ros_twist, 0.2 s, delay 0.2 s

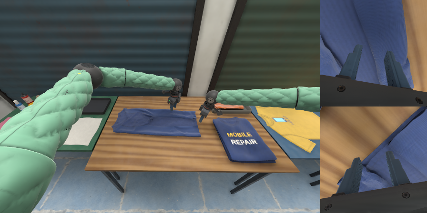R 730 -315 874, 3 10 -99, -82 58 3, 40. L 822 -107 903, -1 0 -100, 81 -59 -1, 38. Base. Head 0 41. Camera 150 -5 1518, 75 0 -67, 0 -100 0

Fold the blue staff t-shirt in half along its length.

right_twist: {linear: {x: -0.054, y: 0.012, z: 0.002}, angular: {x: -0.18, y: 0.09, z: -0.59}}
right_gripper: {position: 0.040}
left_twist: {linear: {x: 0.017, y: -0.117, z: -0.010}, angular: {x: 0.01, y: 0.02, z: -0.63}}
left_gripper: {position: 0.041}
cmd_vel: {linear: {x: 0.000, y: 0.000}, angular: {z: 0.00}}
head: {pan: 0.00, tilt: 0.00}
